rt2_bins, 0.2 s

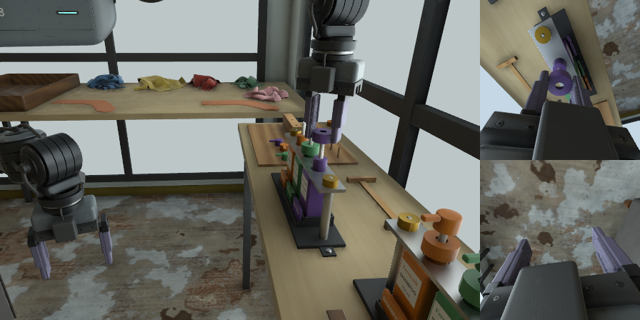R 391 24 750, 0 0 -100, 0 -100 0, 94. L 495 459 984, 0 0 -100, -81 -59 0, 35. Base. Camera 938 128 1163, -85 34 -40, 37 93 1

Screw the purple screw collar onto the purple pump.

0 128 128 128 128 128 128 0 128 129 117 127 128 129 173 128 128 128
